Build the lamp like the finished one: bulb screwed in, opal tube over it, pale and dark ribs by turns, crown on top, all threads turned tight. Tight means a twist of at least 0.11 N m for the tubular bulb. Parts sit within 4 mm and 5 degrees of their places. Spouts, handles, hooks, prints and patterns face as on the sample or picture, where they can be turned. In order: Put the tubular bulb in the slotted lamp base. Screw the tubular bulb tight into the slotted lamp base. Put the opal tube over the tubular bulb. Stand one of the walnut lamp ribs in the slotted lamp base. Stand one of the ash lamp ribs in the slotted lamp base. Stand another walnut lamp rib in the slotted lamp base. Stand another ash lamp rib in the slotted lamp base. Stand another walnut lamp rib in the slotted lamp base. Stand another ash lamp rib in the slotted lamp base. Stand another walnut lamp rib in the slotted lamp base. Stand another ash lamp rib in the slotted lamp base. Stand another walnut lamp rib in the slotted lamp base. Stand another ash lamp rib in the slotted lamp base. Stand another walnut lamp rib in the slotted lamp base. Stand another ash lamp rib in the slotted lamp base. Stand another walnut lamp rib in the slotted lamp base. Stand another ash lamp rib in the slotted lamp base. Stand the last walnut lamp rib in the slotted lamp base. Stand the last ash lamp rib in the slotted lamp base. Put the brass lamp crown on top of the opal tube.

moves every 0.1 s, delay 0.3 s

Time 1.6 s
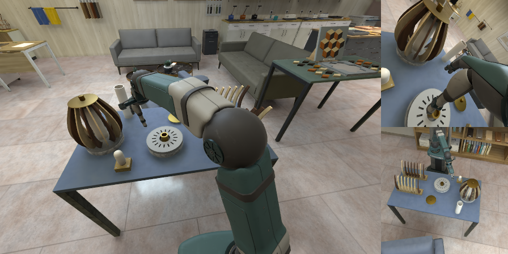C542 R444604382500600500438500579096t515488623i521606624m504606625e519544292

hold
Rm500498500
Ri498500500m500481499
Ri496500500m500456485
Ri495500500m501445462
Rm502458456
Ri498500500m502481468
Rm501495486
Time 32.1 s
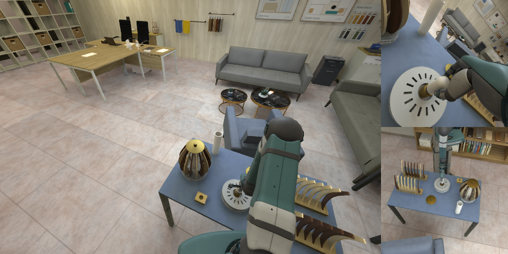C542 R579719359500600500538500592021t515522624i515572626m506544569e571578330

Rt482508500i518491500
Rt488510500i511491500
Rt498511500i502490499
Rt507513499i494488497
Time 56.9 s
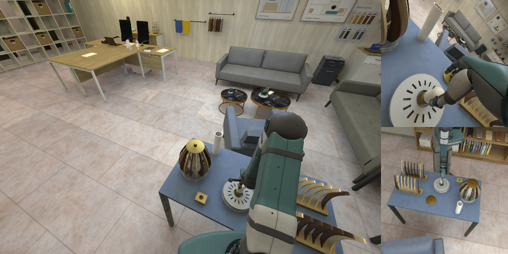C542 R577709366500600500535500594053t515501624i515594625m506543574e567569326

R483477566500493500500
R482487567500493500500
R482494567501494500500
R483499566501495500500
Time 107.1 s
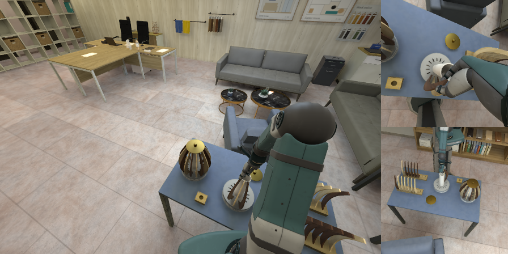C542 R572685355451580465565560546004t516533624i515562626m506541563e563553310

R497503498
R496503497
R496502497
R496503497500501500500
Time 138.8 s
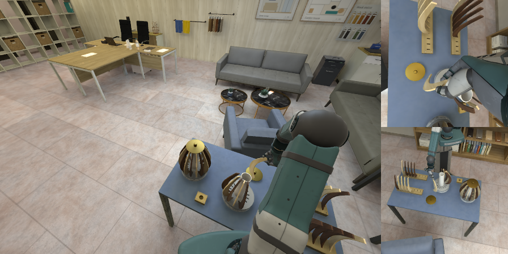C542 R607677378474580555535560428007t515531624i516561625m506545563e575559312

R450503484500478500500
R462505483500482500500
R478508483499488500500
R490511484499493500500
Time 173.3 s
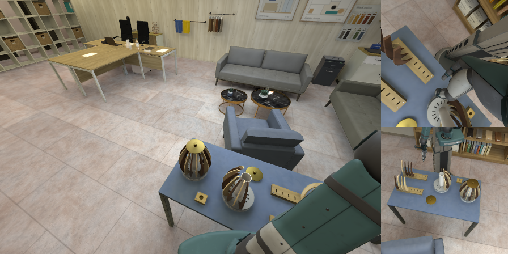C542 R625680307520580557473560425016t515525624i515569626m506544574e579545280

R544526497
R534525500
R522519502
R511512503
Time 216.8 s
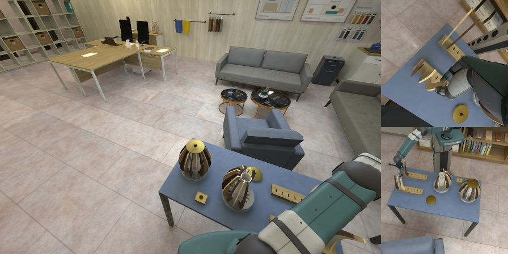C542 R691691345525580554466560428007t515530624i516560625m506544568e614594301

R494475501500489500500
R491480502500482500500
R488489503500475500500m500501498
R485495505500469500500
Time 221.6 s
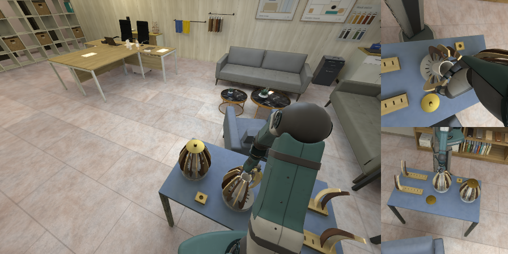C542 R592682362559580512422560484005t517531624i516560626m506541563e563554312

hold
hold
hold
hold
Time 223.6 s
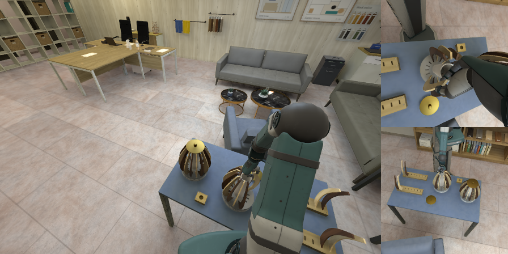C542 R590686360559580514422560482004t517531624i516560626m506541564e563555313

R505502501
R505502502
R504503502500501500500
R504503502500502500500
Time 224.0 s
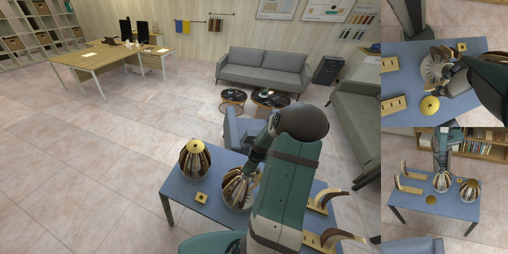C542 R591687360559580514422560482004t517531624i516561626m506541564e563556314

R504504502500502500500
R503504503
R502504503500501500500
R501503502
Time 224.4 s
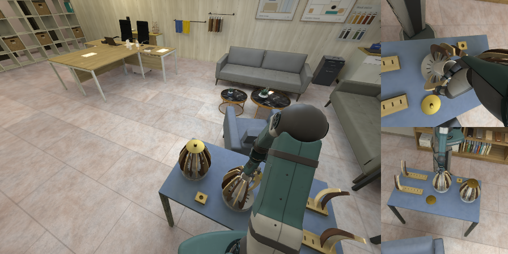C542 R593688361559580512422560483005t517531624i516560626m506541564e564557315

hold
hold
hold
R500499500t501507498i501493498
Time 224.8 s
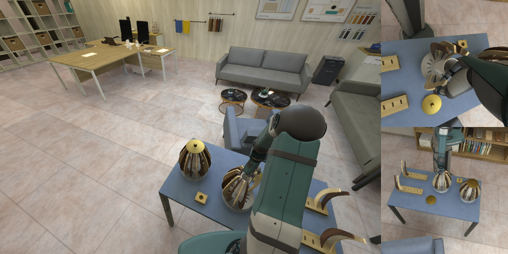C542 R594689362559580512422560484005t517531624i516560626m506541564e565558316

R500498500t500501500i500499500
R500496500t500498500i500502500
R499495500t500496500i500504500
R497493499t500494500i500508500m500500502
R495489498t499494500i499507499m500502505
R493481496500501500500t499498500i499504499m500500506
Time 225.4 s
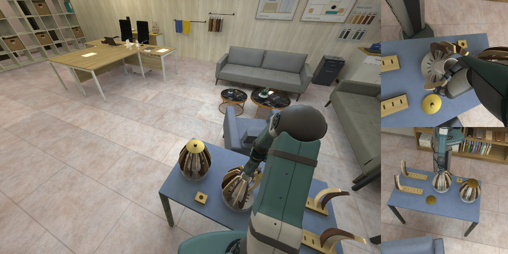C542 R594689362559580512422560484007t517529624i516562626m506541564e565558316

R492475493500504500500m500501506
R495476489500512500500m500501504
R500481484500520500500m500501503
R507489480500529500500
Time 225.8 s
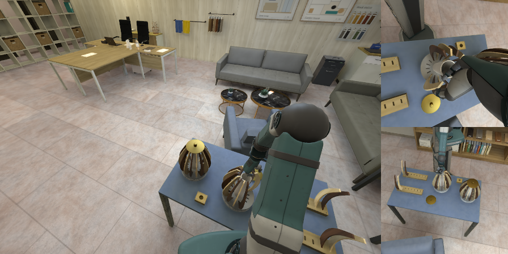C542 R592684361559580512422560484017t516524624i515569625m506542568e563555313

R512495476500536500500m500501502
R516499473500543500500
R518500471500548500500
R520500470500551500500m500501501
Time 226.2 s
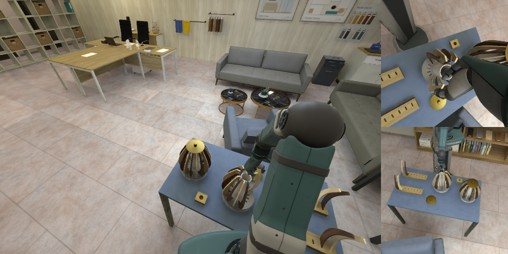C542 R592676354560580496420560506016t516524624i515570625m506542572e561549305

R521500470500552500500m500501501
R523500470500553500500
R524500470500554500500
R525500469500554500500
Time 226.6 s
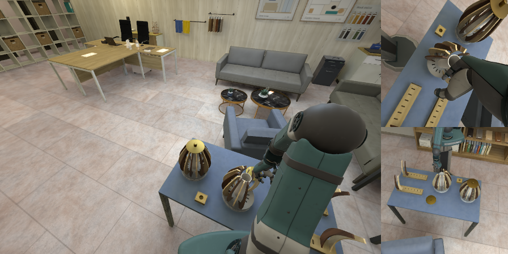C542 R598675341544580459442560555017t516525624i515570625m506543573e566548301

R526500469500555500500
R527500470500555500500
R528500470500555500500
R528500470500555500500
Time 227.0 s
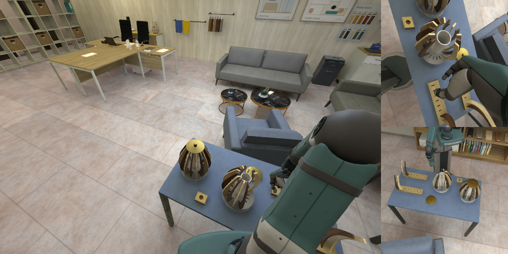C542 R607675327502580440497560580017t516525624i515570625m506543574e573547295

R528499470500555500500
R529499470500555500500
R529500471500554500500
R529501473500553500500
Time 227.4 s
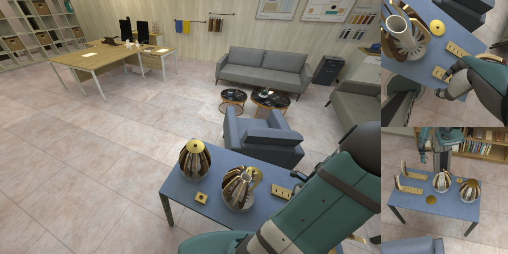C542 R617675315458580457556560557017t516525624i515570625m506543574e580547287

R529500474500551499500
R529500475500550499500
R529500476500550500500
R530500478500548500500
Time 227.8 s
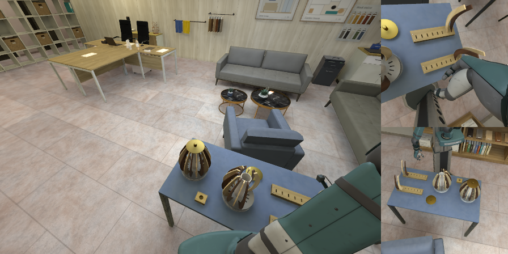C542 R628675304439580500580561500017t516525624i515570625m506543574e585548279

R530500480500547500500
R530500481500546499500
R530501482500545500500
R532503485500544500500
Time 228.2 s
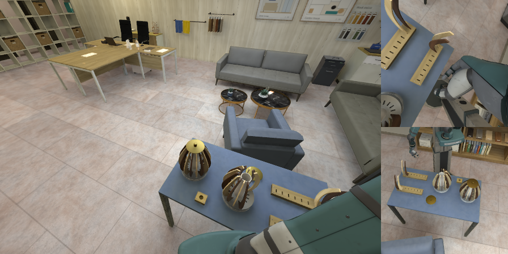C542 R641675296454580540560560447017t516525624i515570625m506543574e589549273

R533506488500543500500
R533513493500539499500
R531520498500534499500
R528527503500527500500
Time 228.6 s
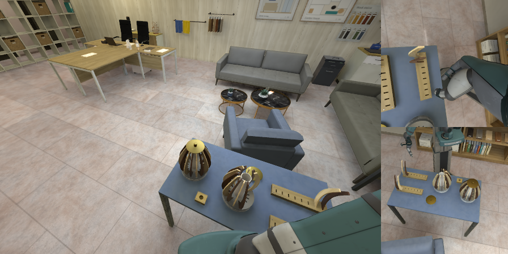C542 R656676289488580559515560422017t516525624i515570625m506543574e594552270

R524531507500520500500
R518530509500513500500
R513525509500508499500
R507517507
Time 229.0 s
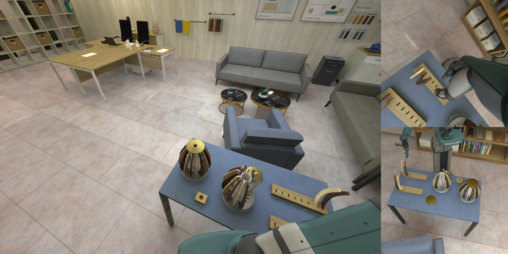C542 R670684287518580557476560424017t516525624i515570625m506543574e603560271

R503510504
R501504502
hold
hold
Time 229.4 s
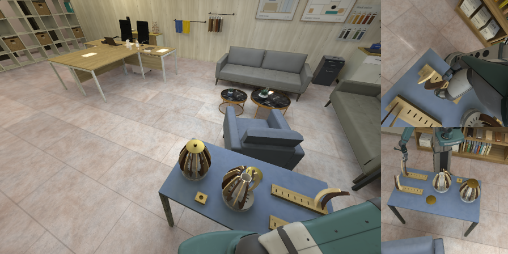C542 R676694291526580554466560428017t516525624i515570625m506543574e611569274

hold
Rt499505500i500496500
hold
hold
Rt500504500i500496500
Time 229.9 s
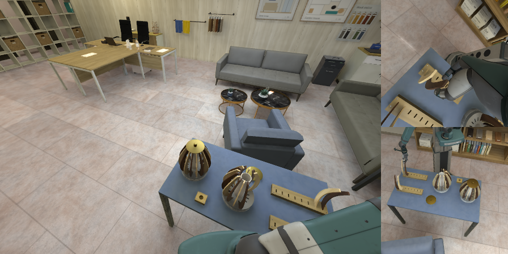C542 R676695291526580554466560428017t516525624i515570625m506543574e611570275

Rt500504500i500496500
Ri500496500
Ri500498500
Rt501504499i501496499
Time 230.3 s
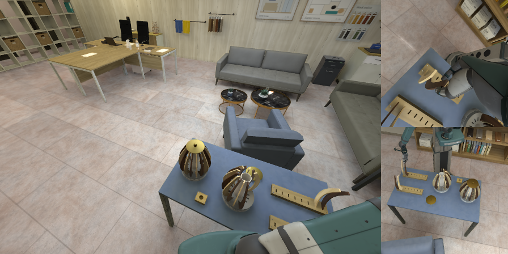C542 R676695291526580554466560428009t515530624i515565625m506543574e611570275

Rt501509497i501492497m500500497
Rt501513496i502488496
R500499500t501512496m500500497
R500497500m500500497
R500493500m500500497
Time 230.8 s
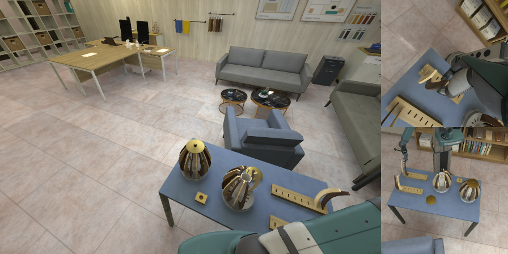C542 R676695291526580554466560428006t515532624i516563625m506544573e611570275

R499489500m500500497
R499485500m500500497
R500483500
R499480501500498500500m500500497
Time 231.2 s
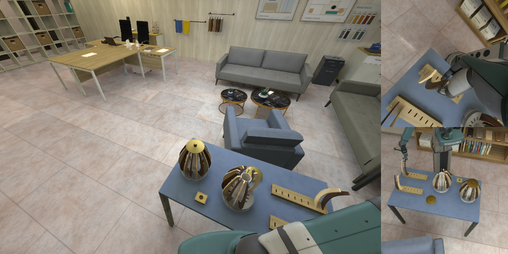C542 R676694291526580554466560428005t515533624i516563625m506544569e610569274

R498474502500496500500
R495473504500491500500m500500497
R492477507500486500500
R489485510500479500500
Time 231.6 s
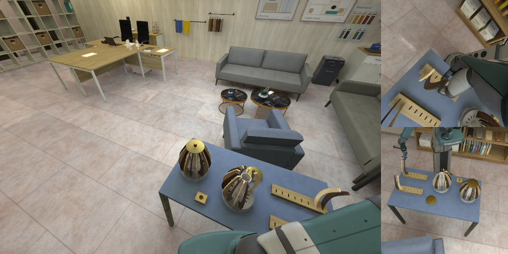C542 R676686292525580555467560427005t515533624i516563625m506544566e607565274

R486493514500473501500i501488497m500501499
R483498517500466501500
R481499520500461500500
R479500521500458500500
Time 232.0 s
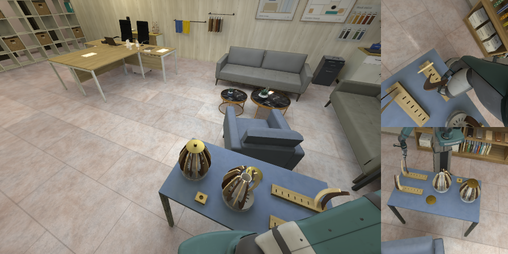C542 R672677295511580559486560421005t515533624i516563625m506544563e602560274

R478500522500457500500
R478500524500456500500
R478500524500456500500
R477500524500455500500
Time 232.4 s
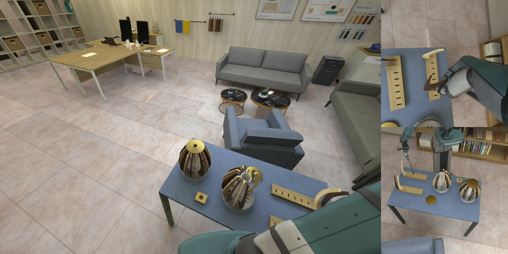C542 R662677303477580556530560426005t515533624i515563625m506545563e600558277

R477500525500455500500
R476499525500454500500
R476499525500454500500
R475500526500453500500
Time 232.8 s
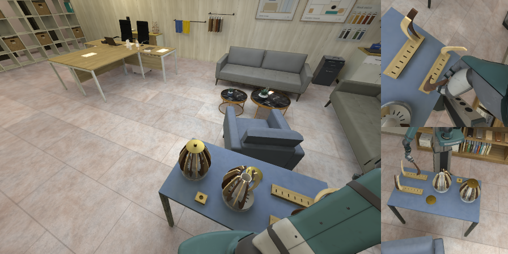C542 R651677313448580531569560459005t515533624i515563625m506545563e597557282

R474500526500452500500
R473500526500452500500
R472500525500452500500
R471500524500451500500
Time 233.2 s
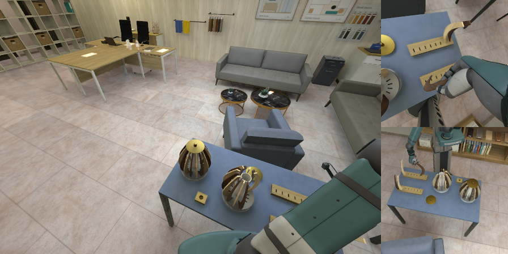C542 R641677322440580491579560512005t515533624i515563625m506545563e594557288

R471500524500451500500
R471500524500450500500
R470500523500450500500
R470500522500451500500
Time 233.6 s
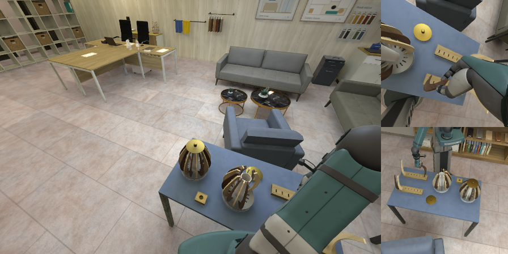C542 R630677331461580455553560560005t515533624i515563625m506545563e589556295

R470499521500451500500
R470499520500451500500
R470500519500451500500
R471500519500452500500
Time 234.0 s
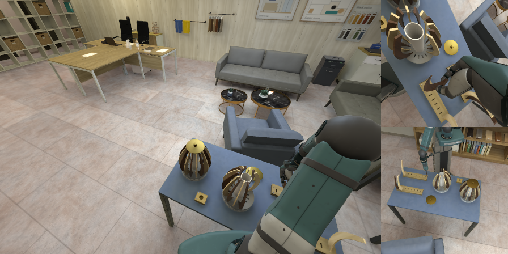C542 R619677340501580440499560580005t515533624i515563625m506545563e581555302

R472500518500453500500
R473502516500457500500
R473504514499462500500
R473507512499469500500
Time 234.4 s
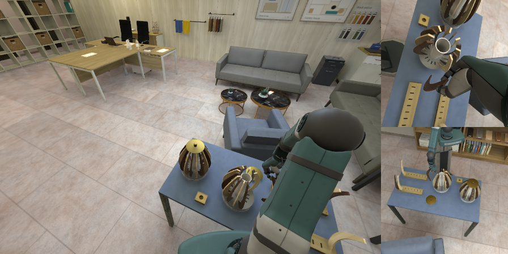C542 R608677349540580455448560560005t515533624i515563625m506545563e573554306

R473510510500475500500
R478510507500483500500
R485508504500490500500t500510497i502487496
R493504502500496500500
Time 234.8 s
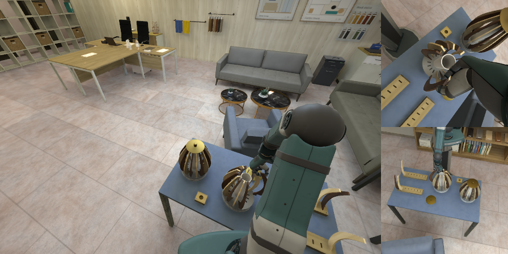C542 R597679356557580481424560526005t515533624i515563625m506545563e566553309

hold
R499500500
hold
hold
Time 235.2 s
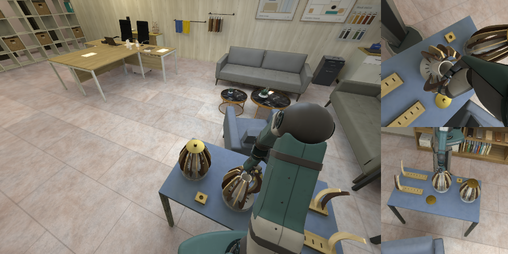C542 R592682357559580488422560516005t515533624i515563625m506545563e563554311

Rm499498500
hold
Rm499498500
Rm500498501
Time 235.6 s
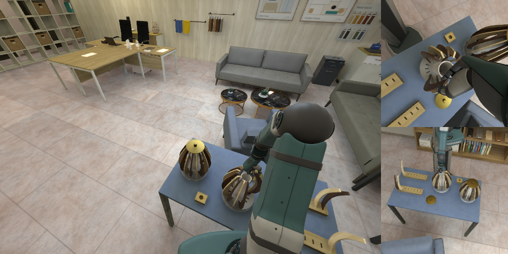C542 R591682358559580488422560516005t515533624i515563625m506545563e563554312

hold
Rm500498501
hold
hold
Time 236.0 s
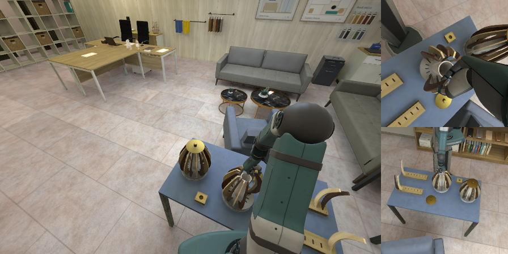C542 R591682358559580488422560516004t515533624i515563625m505542563e563554312

hold
hold
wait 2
R500501500
R499502499
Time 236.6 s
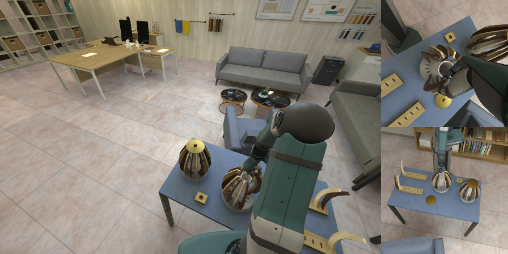C542 R591682358559580488422560516003t515533624i515563625m505540564e563554312

R499502499
R499503500
R499503500500501500500
R498503500
R498503500
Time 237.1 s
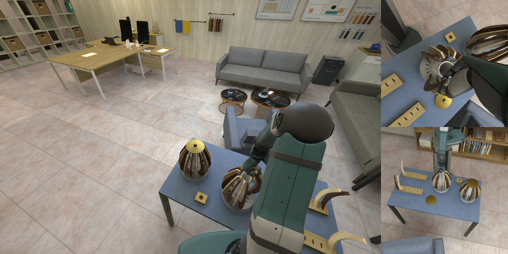C542 R591683357559580488422560516003t515533624i515563625m505540564e563554312

R498503499
R499503499
R500502500
R500501500
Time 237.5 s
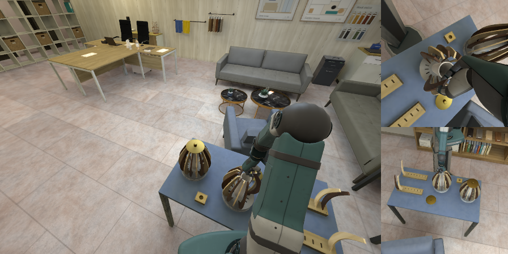C542 R590684357559580488422560516003t515533624i515563625m505540564e563555313

R499501500
R498501500
R498501501
R499501501
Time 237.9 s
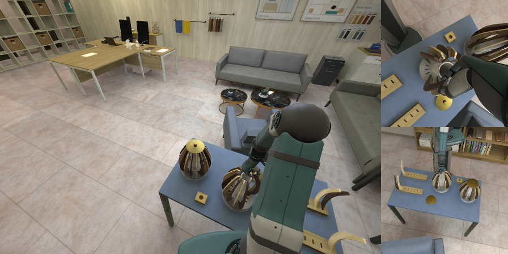C542 R590685357559580488422560516003t515533624i515563625m505540564e563555313

R500502500
R501503499
R503502499
R505501499
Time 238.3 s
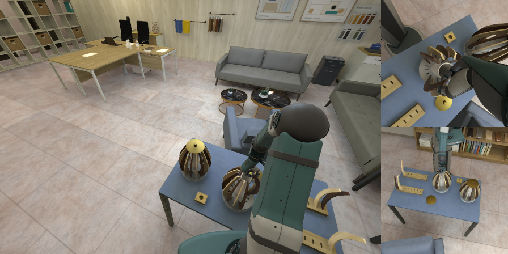C542 R590686357559580488422560516003t515533624i515563625m505540564e563555314

R506501499
R506502499
R505503499
R505503499
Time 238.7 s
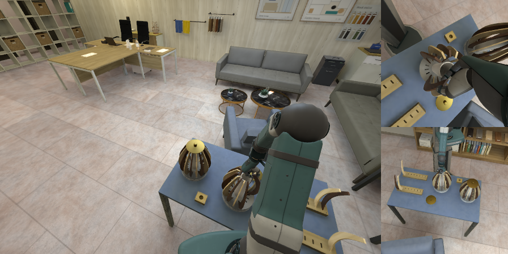C542 R591686357559580488422560516003t515533624i515563625m505540564e564556314

R505503499
R504503499500499500500
R503504499
R502504499500499500500
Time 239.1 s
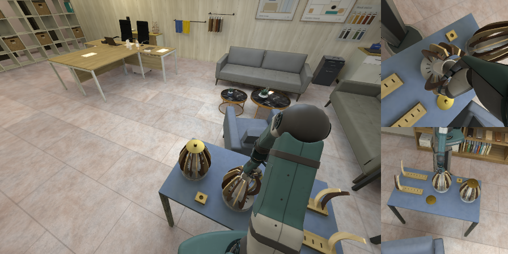C542 R593688357559580488422560516004t515533624i515563625m505540564e565557314

hold
hold
R500500500
hold
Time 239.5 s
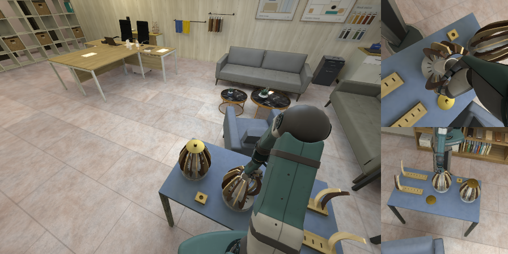C542 R594689356559580488422560515004t515532624i515562625m505540564e566558315

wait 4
R500499500t500506498i501494498
R500498500t500501500i500499500
R499496500t500498500i500502500
R499495500t500496500i500504500
R498492501t500494500i500505500m500500502
R496489501500499500500i500505500m501501505
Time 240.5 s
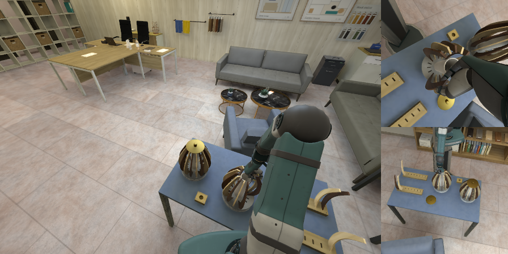C542 R594689356559580488422560515005t514531624i515563625m505540564e566557315

R493481501t501497500i500503500m501501506
R491475501m501501505
R496476501500506500500m500502505
R503481500500514500500m500502504
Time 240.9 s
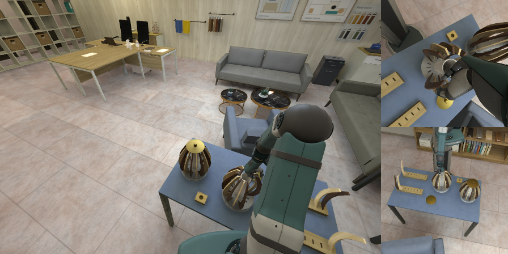C542 R593686357559580489422560515013t514526624i515568625m506540566e565556313

R515489499500524500500
R524496498500533500500
R532500497500543500500m500501501
R537500496500550500500
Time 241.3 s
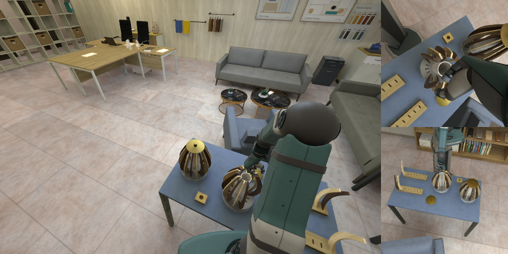C542 R592676357558580484423560522015t515525624i515569625m506542572e562551308

R540500495500553500500
R542500494500555500500
R542500492500555500500
R542500491500555500500
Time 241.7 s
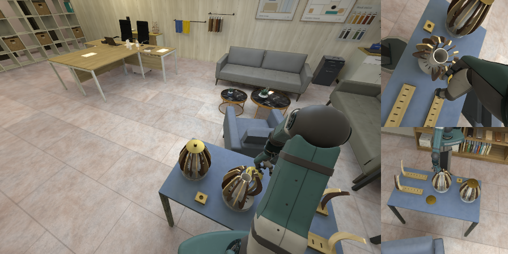C542 R603675354539580454448560561016t515525624i515569625m506543574e570554308

R542500491500555499500
R542500490500555499500
R541500489501553499500
R541500488500553499500
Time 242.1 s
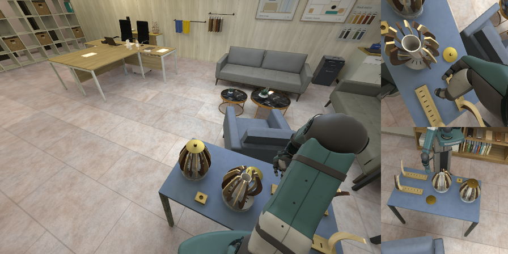C542 R619675351494580440507561579016t515525624i515569625m506544574e581558307

R540500487500553500500
R539500487500553500500
R538500487500552499500
R537500486500551499500
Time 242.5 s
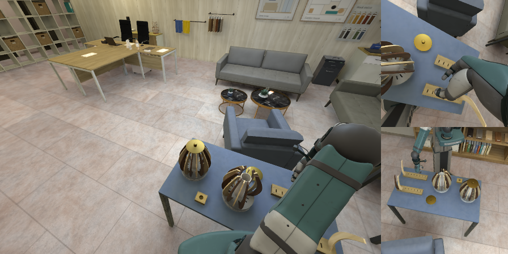C542 R635675347453580462562560551016t515525624i515569625m506544574e591563303

R536500486500550499500
R535500487500549500500
R535499488500549500500
R534500488500548499500
